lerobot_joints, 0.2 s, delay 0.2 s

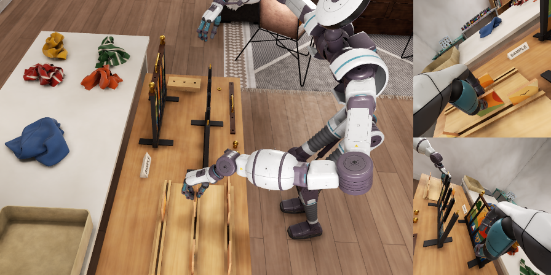R joints 96 87 -56 117 105 -57 -14, 619 -380 436, 12 11 -99, 73 67 17, 41, tips 21 27 153, 30 88 155, 6 88 154. L joints 99 71 -89 101 60 -40 34, 756 427 151, 4 -1 -100, -99 15 -4, 3, tips 21 -46 153, 29 -68 155, 6 -69 154. Torso joints 440. Base. Camera 884 1494 1453, -11 -73 -67, -99 11 4
{"right_j1.pos": 95.8, "right_j2.pos": 86.6, "right_j3.pos": -55.7, "right_j4.pos": 117.0, "right_j5.pos": 105.3, "right_j6.pos": -56.6, "right_j7.pos": -14.0, "right_grip.pos": 34, "right_thumb_x.pos": 21.1, "right_thumb_y.pos": 27.3, "right_thumb_z.pos": 153.3, "right_index_x.pos": 29.9, "right_index_y.pos": 88.2, "right_index_z.pos": 154.5, "right_middle_x.pos": 5.5, "right_middle_y.pos": 88.3, "right_middle_z.pos": 154.1, "left_j1.pos": 99.0, "left_j2.pos": 71.1, "left_j3.pos": -88.7, "left_j4.pos": 100.6, "left_j5.pos": 59.7, "left_j6.pos": -40.3, "left_j7.pos": 34.3, "left_grip.pos": 2, "left_thumb_x.pos": 21.4, "left_thumb_y.pos": -45.6, "left_thumb_z.pos": 153.4, "left_index_x.pos": 29.4, "left_index_y.pos": -68.1, "left_index_z.pos": 155.1, "left_middle_x.pos": 6.2, "left_middle_y.pos": -69.2, "left_middle_z.pos": 154.2, "t1.pos": 440.1, "forward.pos": 0.0, "left.pos": 0.0, "turn_left.pos": 0.0}

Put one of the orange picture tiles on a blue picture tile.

{"right_j1.pos": 95.7, "right_j2.pos": 86.7, "right_j3.pos": -55.8, "right_j4.pos": 117.1, "right_j5.pos": 105.4, "right_j6.pos": -56.4, "right_j7.pos": -14.1, "right_grip.pos": 34, "right_thumb_x.pos": 20.9, "right_thumb_y.pos": 27.4, "right_thumb_z.pos": 153.3, "right_index_x.pos": 30.2, "right_index_y.pos": 87.8, "right_index_z.pos": 154.6, "right_middle_x.pos": 5.6, "right_middle_y.pos": 88.3, "right_middle_z.pos": 154.8, "left_j1.pos": 106.1, "left_j2.pos": 71.1, "left_j3.pos": -85.9, "left_j4.pos": 102.7, "left_j5.pos": 65.6, "left_j6.pos": -49.5, "left_j7.pos": 32.0, "left_grip.pos": 0, "left_thumb_x.pos": 23.5, "left_thumb_y.pos": -65.2, "left_thumb_z.pos": 146.7, "left_index_x.pos": 28.9, "left_index_y.pos": -54.4, "left_index_z.pos": 149.9, "left_middle_x.pos": 6.5, "left_middle_y.pos": -63.3, "left_middle_z.pos": 151.5, "t1.pos": 440.6, "forward.pos": 0.0, "left.pos": -0.1, "turn_left.pos": 0.0}
